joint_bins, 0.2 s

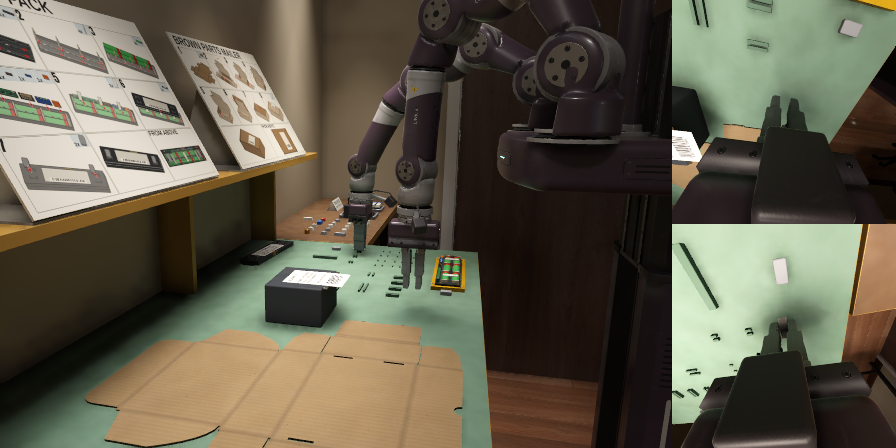R joints 20 59 45 45 0 30 -19, 487 -342 22, 1 0 -100, -1 -100 0, 13. L joints -29 25 70 80 -1 5 -60, 305 53 57, 0 0 -100, -100 1 0, 13. Torso joints 810. Base. Camera 226 1053 384, 23 -95 -21, -97 -23 1

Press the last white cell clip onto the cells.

128 128 128 128 128 128 128 0 128 128 128 128 128 128 128 35 128 128 128 128
